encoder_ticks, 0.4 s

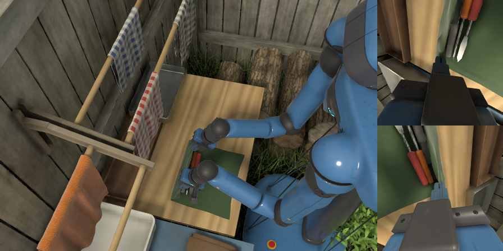R joints -31 10 106 -14 -91 -62, 529 -9 74, 47 0 -88, 88 0 47, 2. L joints -7 2 116 -3 -90 -84, 529 173 74, 47 0 -88, -88 0 -47, 2. Torso joints 654. Base. Camera 289 687 1423, 19 -50 -85, -96 -28 -5
1695,2160,3252,1887,1013,1342,2,1968,2069,3367,2011,1023,1096,2,654,0,0,2048

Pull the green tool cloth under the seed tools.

1657,2095,3308,1836,1074,1379,0,1957,1990,3425,1997,1114,1108,1,654,0,0,2048
